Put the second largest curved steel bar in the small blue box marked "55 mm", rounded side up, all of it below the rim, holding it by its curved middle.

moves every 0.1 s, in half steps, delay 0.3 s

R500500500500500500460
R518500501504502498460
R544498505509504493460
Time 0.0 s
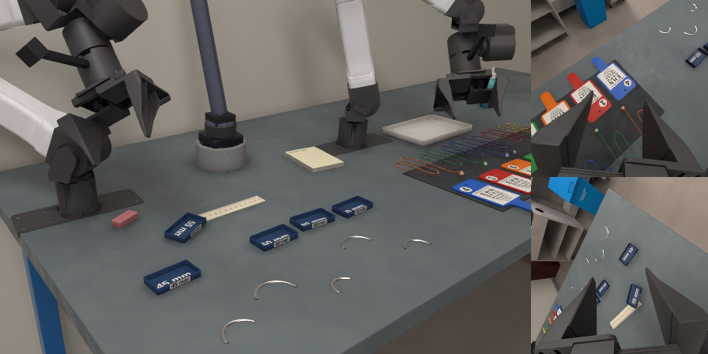C523 R456557402542575450411546494075 L597565477497569428402513517075

R579502512517506489482
R611508521527508484500
R631514524533512483500
R638522529537514483500
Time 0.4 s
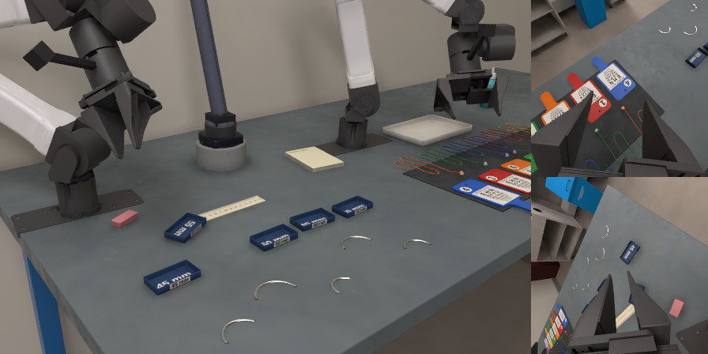C523 R460558403542577452412547497022 L597565477497569428402513517075

R640524529539514483500
R642526529543516485500
R642530527547518486500
R644532525549522486500
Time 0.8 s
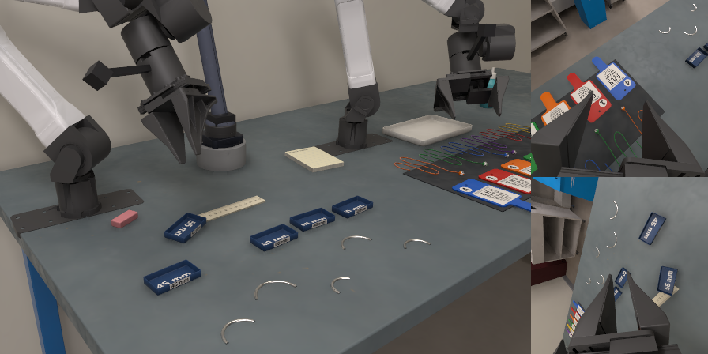C523 R480561406546581463417554513022 L597565477497569428402513517075

R640538525553524488500
R637542525559528491500
R630550526567532493500
R626556528572534498500
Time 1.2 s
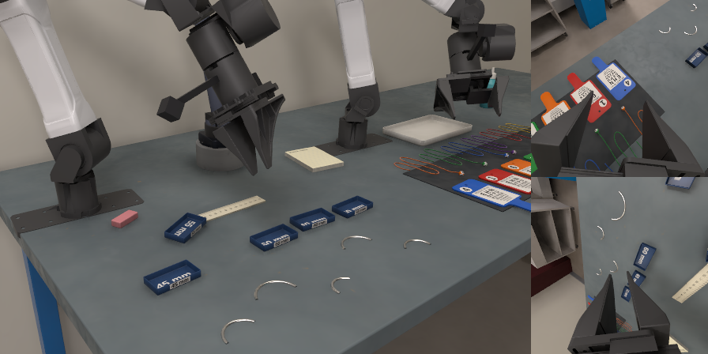C523 R503567411549585480423553536022 L597565477497569428402513517075

R608562526574536504500
R585564523574536508500
R555558518565532511500
R533546513551526512500
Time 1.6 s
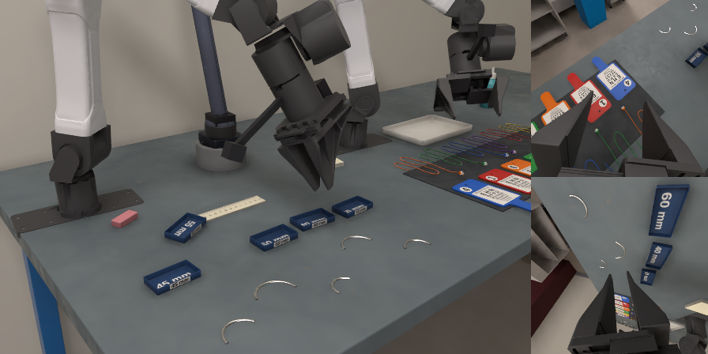C523 R524575416550586505434534567022 L597565477497569428402513517075

R519530508533518509500
hold
hold
hold
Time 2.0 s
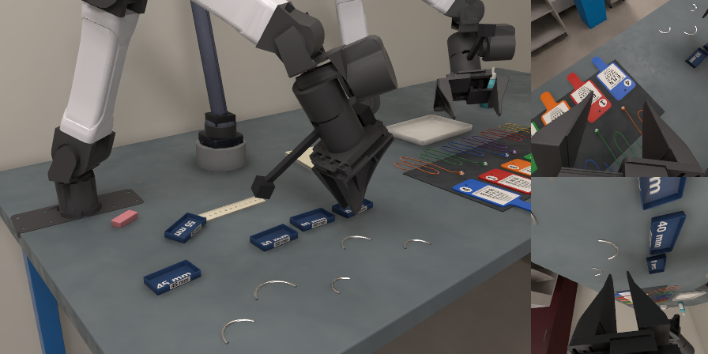C523 R533584419548583527447504585022 L597565477497569428402513517075

R506504498504500500500
R502510498504498502500
R498520498504494504500
R494536500504494506500
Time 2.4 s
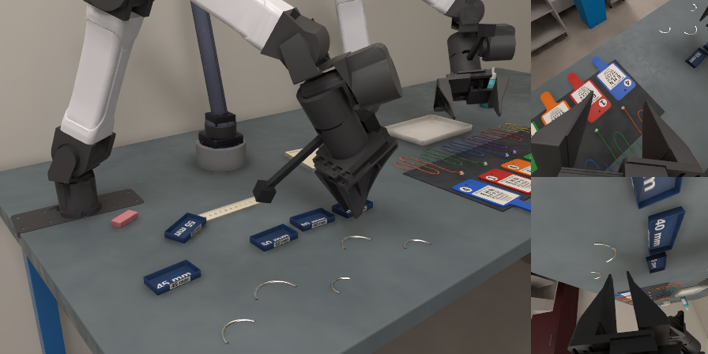C523 R534585419548583529449500586022 L597565477497569428402513517075

R492548501504494506500
R494550502
R494548500
R490544499
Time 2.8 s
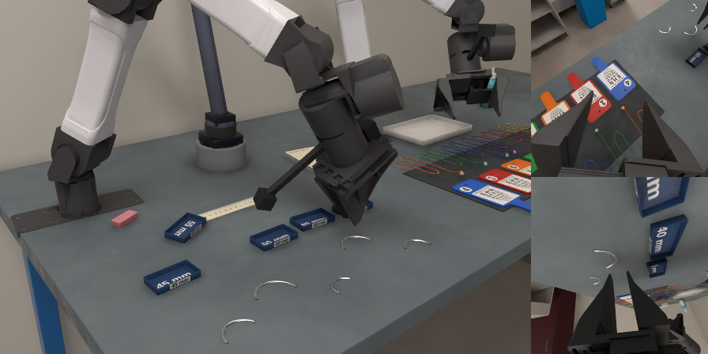C523 R533588419546583531447498585022 L597565477497569428402513517075

R488538499502500504500
R490528501
hold
hold
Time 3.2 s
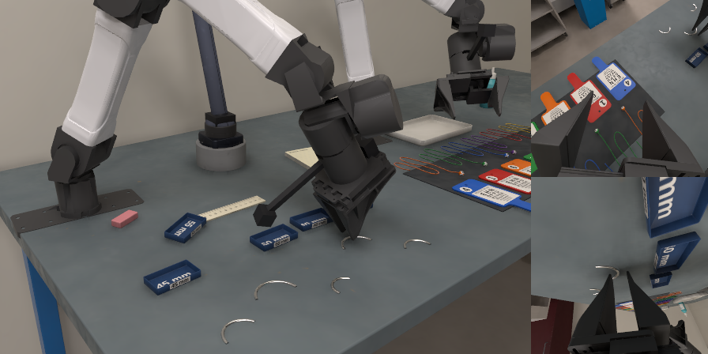C523 R533595419545584532446497584022 L597565477497569428402513517075

R490526501502500506484
hold
hold
hold
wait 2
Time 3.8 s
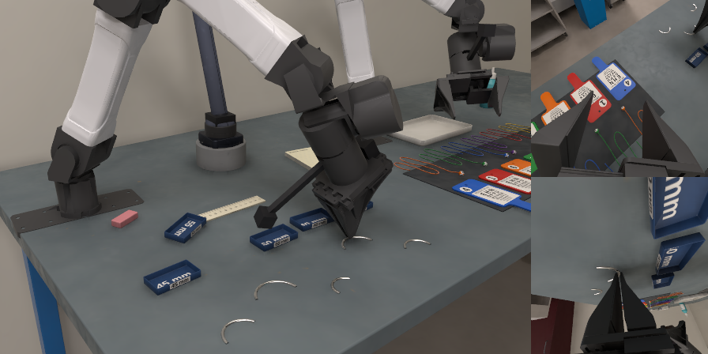C523 R534595419545584531446498584003 L597565477497569428402513517075

R496512506504500504519
R501498508504500502500
R506490502500500500500
R510486497
R502504500498502502500
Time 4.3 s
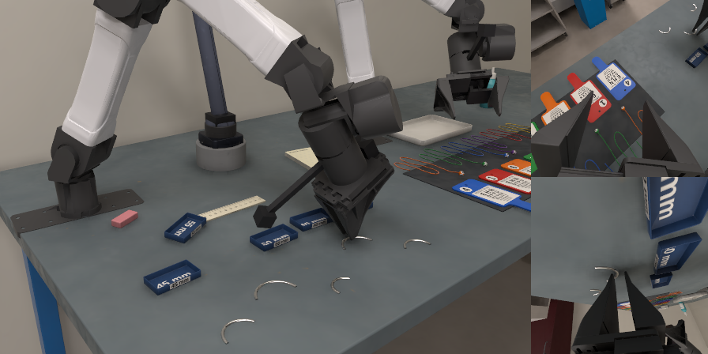C523 R533594420545583532446497584016 L597565477497569428402513517075

R494524502500502504500
R492530503500500506500
hold
hold
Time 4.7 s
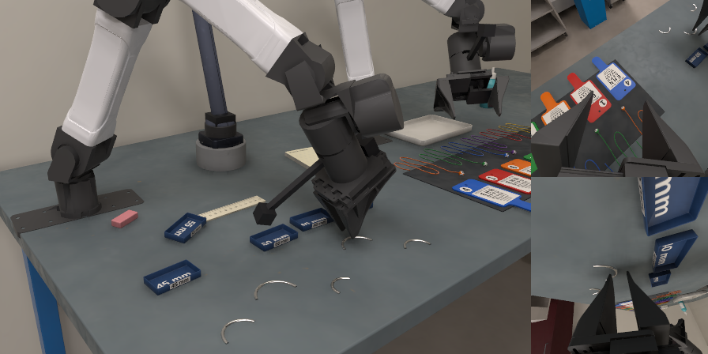C523 R533594420544584532446496584022 L597565477497569428402513517075

R492524503500500506484
hold
R490524505502500506500
hold
hold
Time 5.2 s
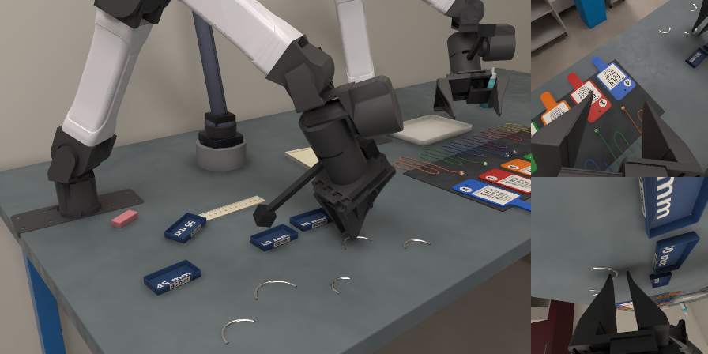C523 R534594420545583532446497584013 L597565477497569428402513517075

hold
R500490500500500502500
R508460497498500496500
R510448499
R510446499
R510454499
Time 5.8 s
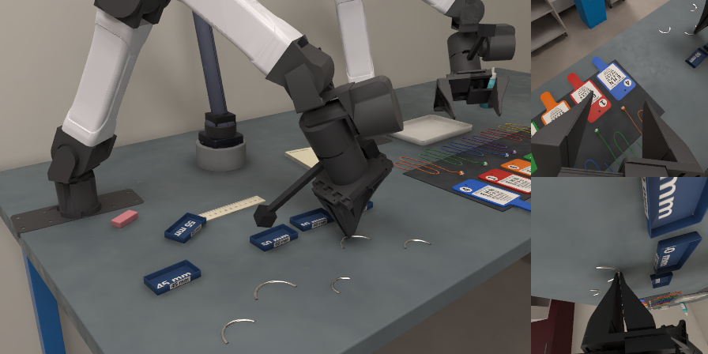C523 R533594420545584532446496584003 L597565477497569428402513517075

hold
hold
hold
R482480501498494496500
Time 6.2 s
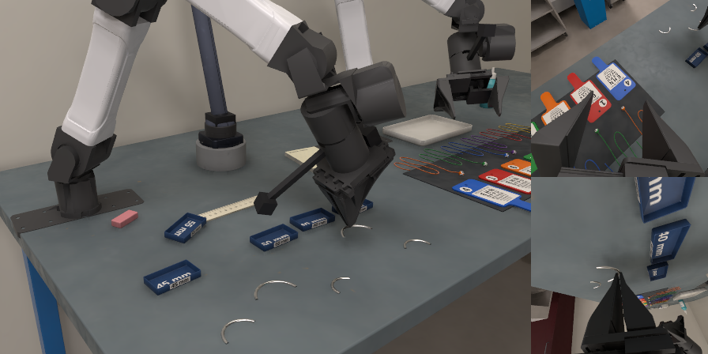C523 R534589420545584532446496584003 L597565477497569428402513517075

R452478502500486498500
R413476509502476498500
R385480513502470500500
R369486514502468500500
R362490517502464500500
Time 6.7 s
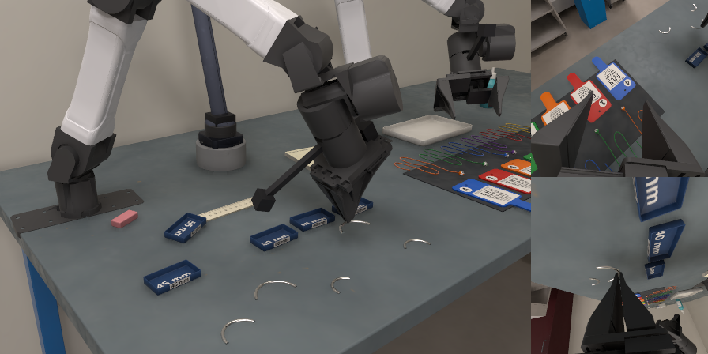C523 R532588419545583532445498583003 L597565477497569428402513517075

R362494519502464500500
R362498519502464500500
R364502518502464500500
R366506516502464500500
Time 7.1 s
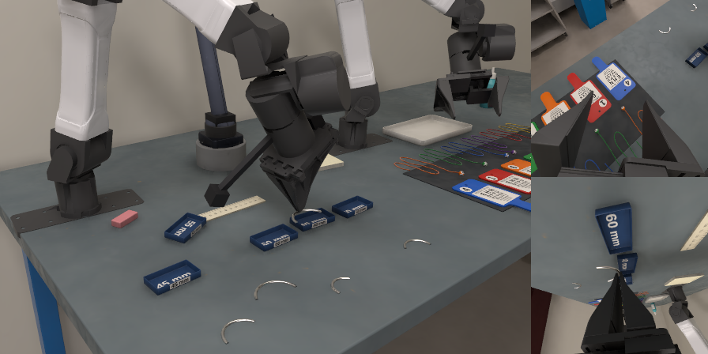C523 R511585421538583541429498571003 L597565477497569428402513517075

R377510512500466500500
R389512509500470500500
R411512509500476500500
R433512507500484500500
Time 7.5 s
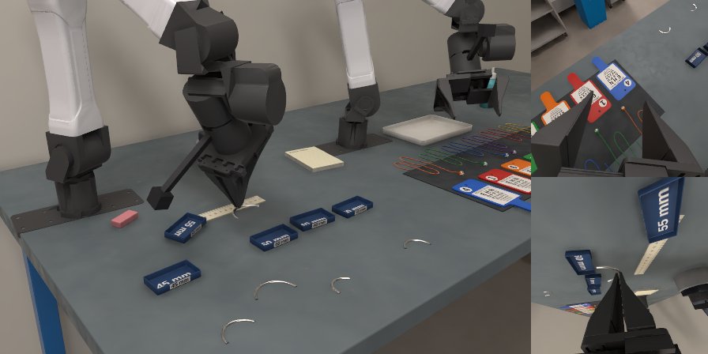C523 R492585424529583547417497556003 L597565477497569428402513517075

R459510507500490500500
hold
hold
hold
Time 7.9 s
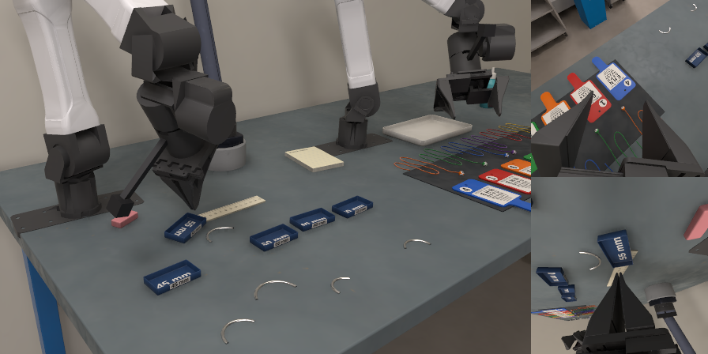C523 R473587425521583551409497541002 L597565477497569428402513517075

R500500500500500500500
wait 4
R525502492502510500520
R547504486502520502500
R562510479502526502500
R560514479502526502500
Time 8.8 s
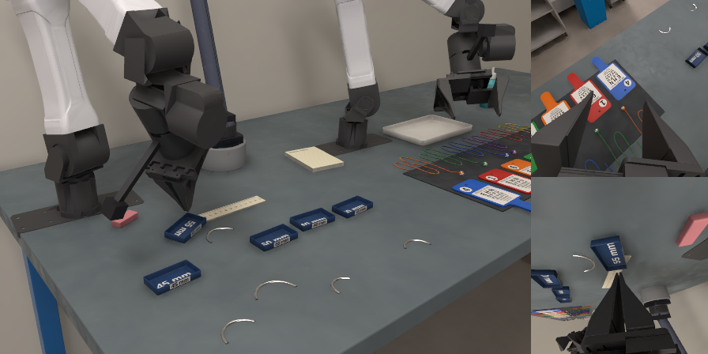C523 R472588426520583552408498539002 L597565477497569428402513517075

R543522487502520502500
R524528496504514504500
R514528501
R506528504
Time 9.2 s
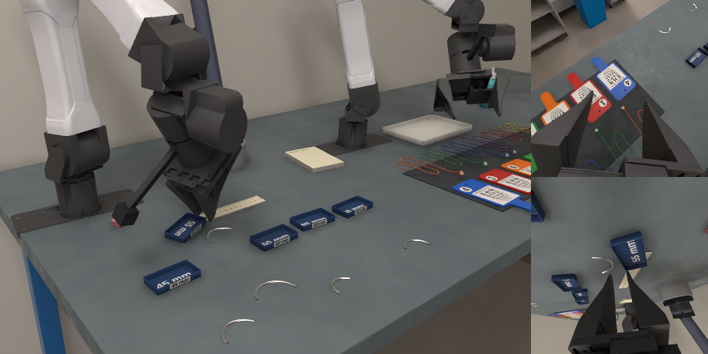C523 R479590423524583550414495550022 L597565477497569428402513517075

R498524506
R495520508
R496514506
hold
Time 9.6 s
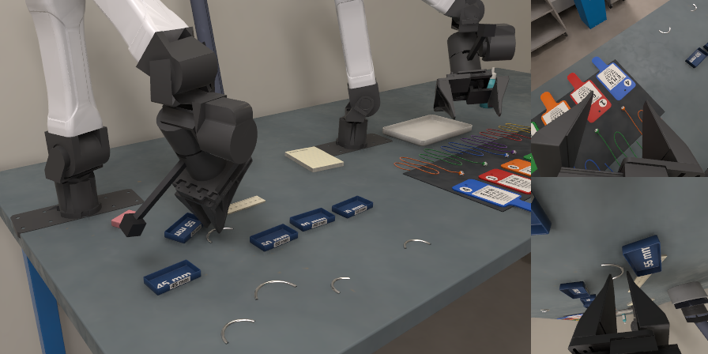C523 R482594422527583548417494555022 L597565477497569428402513517075

hold
R495514508502500504484
hold
R491514507504500504500
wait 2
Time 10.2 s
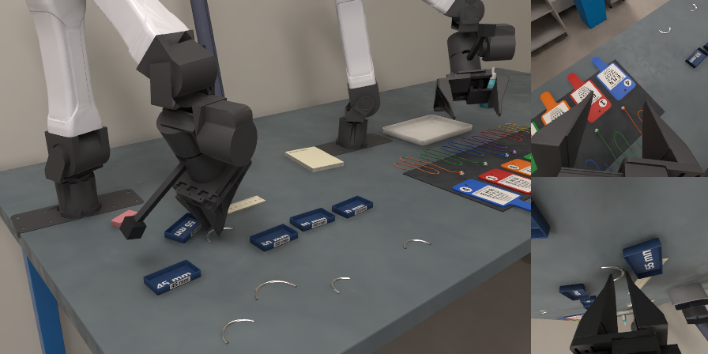C523 R483595422527583548417495556008 L597565477497569428402513517075

hold
R492504505500498502519
R494496504498496500500
R504490496494496496500
R513488491
R509502493496498496500
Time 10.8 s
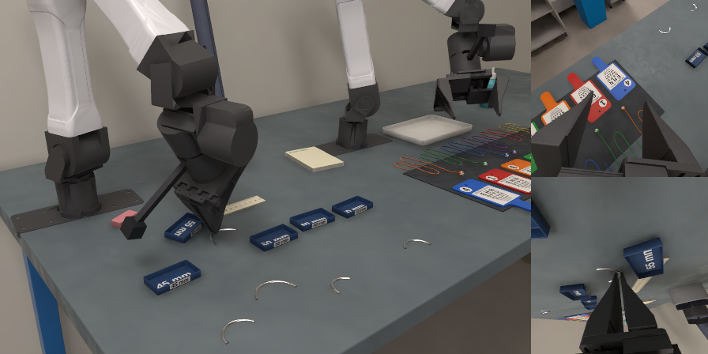C523 R482595422526583549417493556016 L597565477497569428402513517075

R502516496498498500500
R500520498
hold
hold
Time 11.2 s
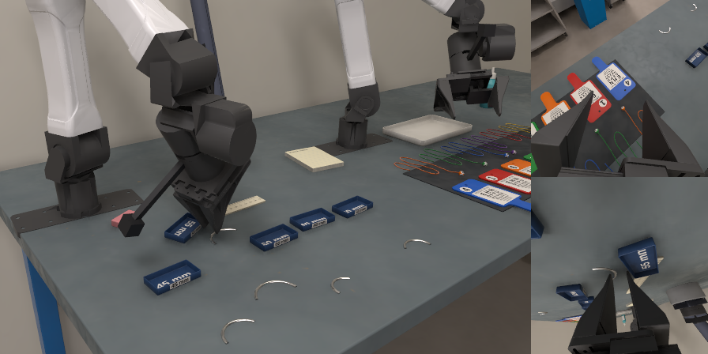C523 R481594422525584549417493555022 L597565477497569428402513517075

R494516502500498502484
hold
hold
R490516503
hold
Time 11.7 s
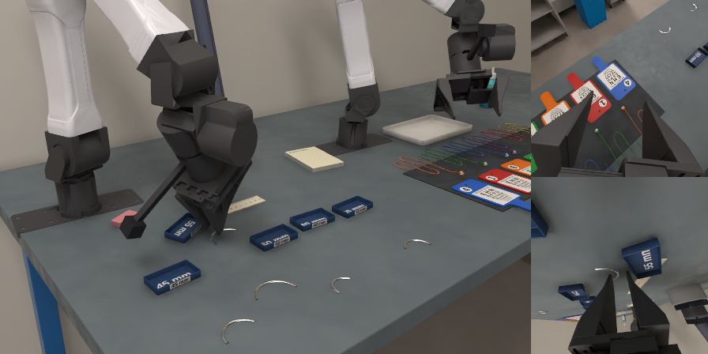C523 R482595422527584548417495555020 L597565477497569428402513517075

hold
R500492500498498502500
R506470494496500498500
R509458493
R511456491
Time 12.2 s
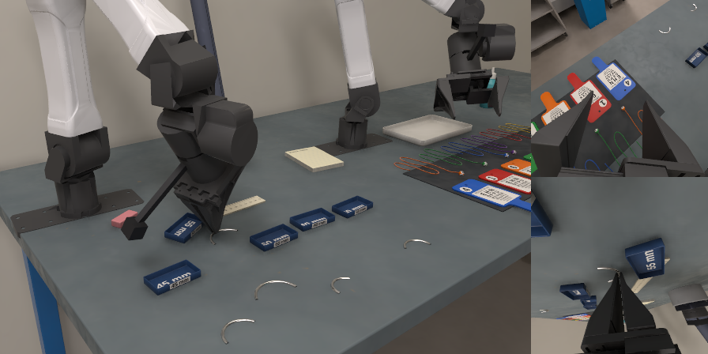C523 R483595421527584548417496555003 L597565477497569428402513517075

R509468493
hold
R504490496
hold
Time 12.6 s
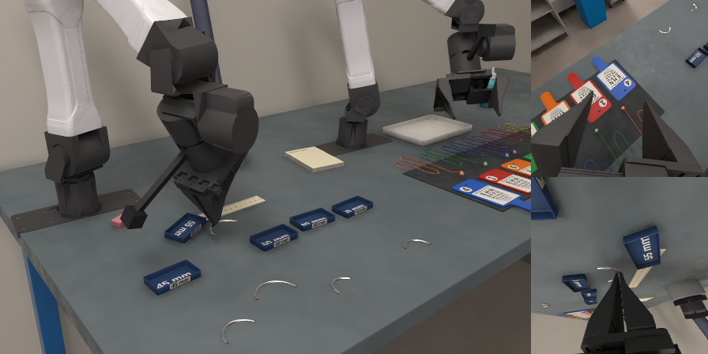C523 R483590421527584547417496555003 L597565477497569428402513517075

R500492496498498498500
R482500501504492502500
R463506507510484505500
R449508510511478507500
R441508509513476507500
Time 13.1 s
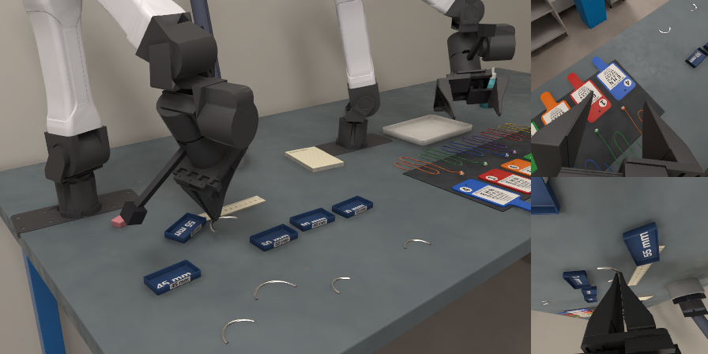C523 R483589421527584547417496555003 L597565477497569428402513517075

R443508512511476507500
R447510510512480505500
R461508509508484505500
R471508506506490504500
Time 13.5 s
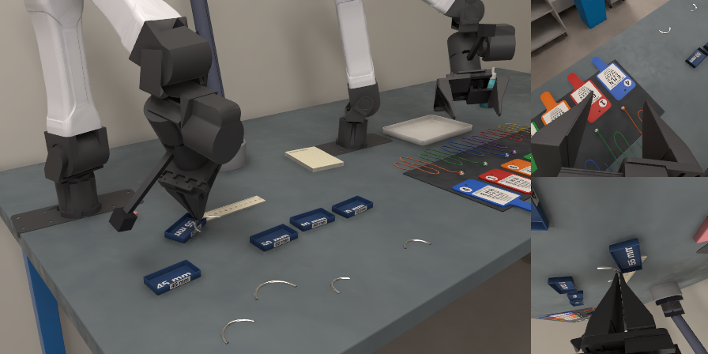C523 R476590422520582554411492545003 L597565477497569428402513517075

R482506505
hold
R490504503
hold
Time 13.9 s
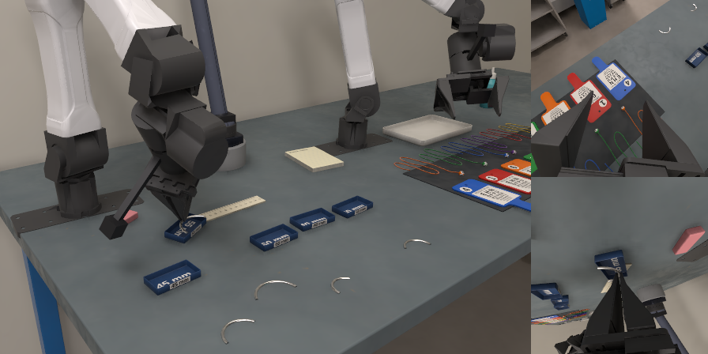C523 R470591423513580559407489535003 L597565477497569428402513517075

hold
R494504502498498500500
R498506502494500500500
R498512502496500500500
R496518502498500502500
R496520502
R496518502
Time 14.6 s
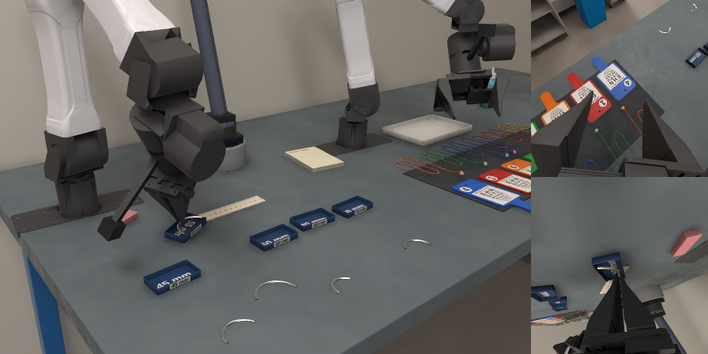C523 R469591424512580559407489534003 L597565477497569428402513517075

R496514502
hold
hold
R496508502500500504506
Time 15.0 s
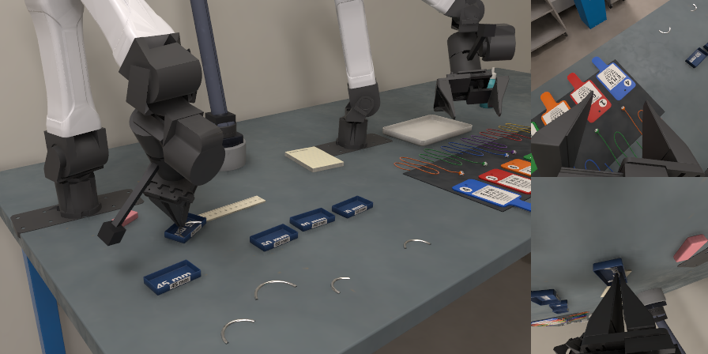C523 R469593424513580558407490535003 L597565477497569428402513517075

hold
hold
R496508502500498502500
hold
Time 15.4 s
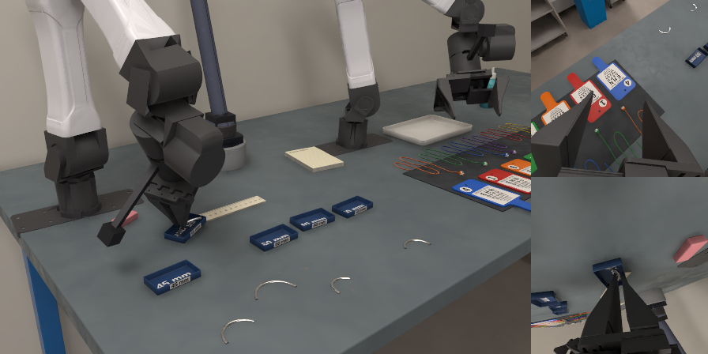C523 R469594424512580558407489535008 L597565477497569428402513517075

hold
R502488496498498498500
R506466494498498494500
R513444493498500494500
R521428492498500496500
R527428490500502498500
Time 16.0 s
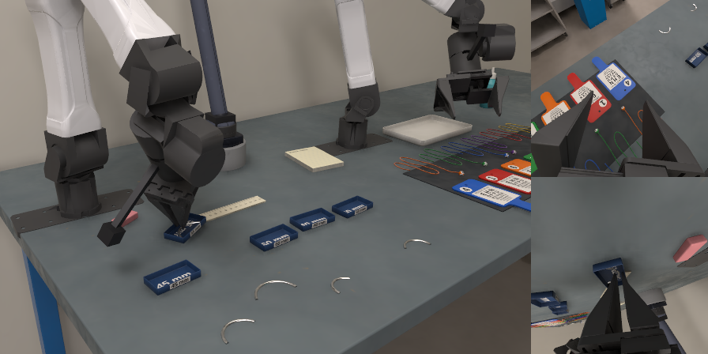C523 R469593424512580559407489535008 L597565477497569428402513517075

R533432489502502500500
R533444491
R533458493502500502500
R522476496
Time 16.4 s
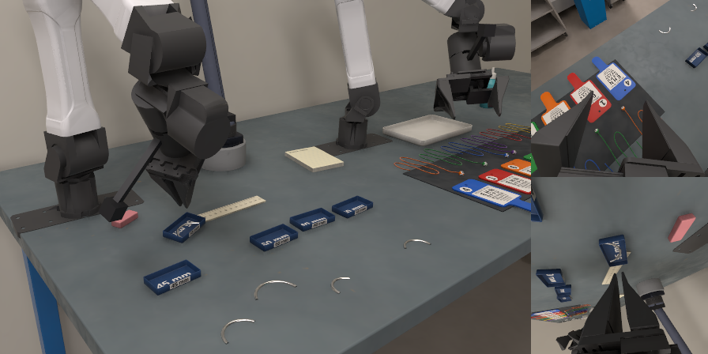C523 R472583422513580558407490535008 L597565477497569428402513517075

hold
hold
R504496502
hold
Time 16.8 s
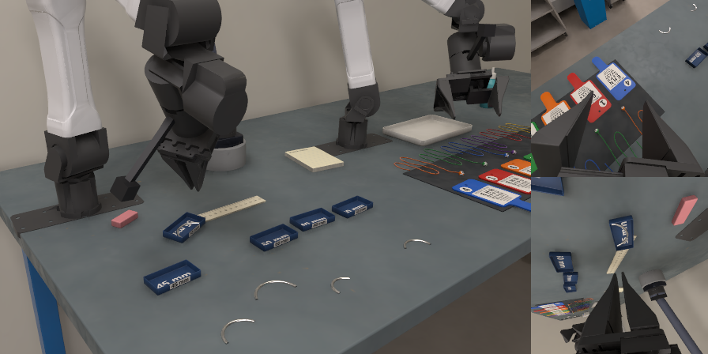C523 R476576421513580558407489535008 L597565477497569428402513517075

hold
hold
hold
hold
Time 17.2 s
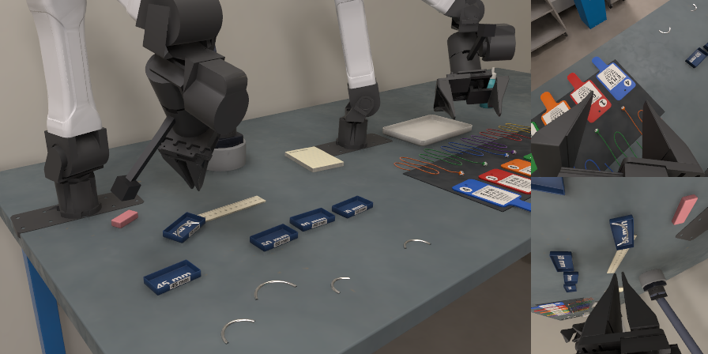C523 R476576421513580558407489535008 L597565477497569428402513517075

hold
hold
hold
hold
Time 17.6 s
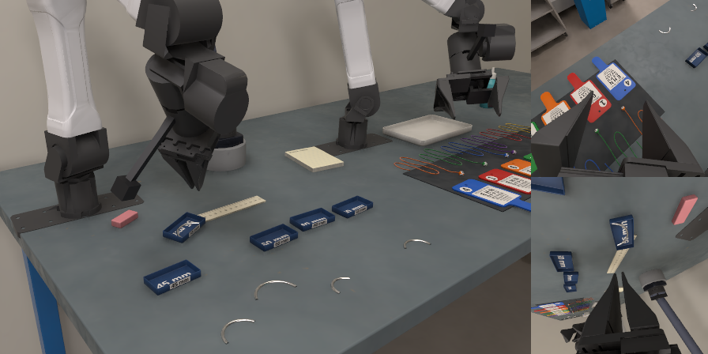C523 R476576421513580558407489535008 L597565477497569428402513517075

done
